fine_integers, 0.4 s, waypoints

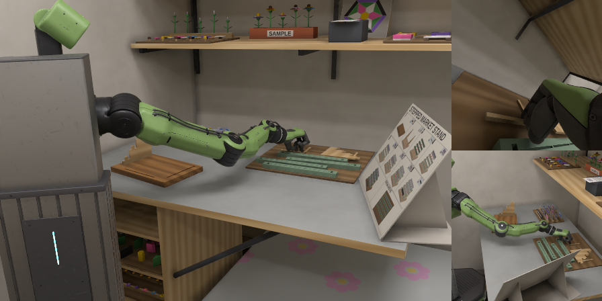R 477 -803 22, 21 -48 -85, 35 -78 52, 0, tips 21 44 80, 18 48 125, 6 43 74, -10 40 66. Base. Camera -1161 -301 559, 95 -11 -30, -13 -99 -3
47670,-80264,2218,25401,5445,1530,0,2072,4408,8020,1754,4822,12471,602,4343,7435,-996,4046,6630,0,0,0

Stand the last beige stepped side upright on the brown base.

46981,-79367,2018,25446,5485,1538,0,2067,4401,8012,1754,4814,12483,600,4324,7439,-994,4048,6621,20,0,-7
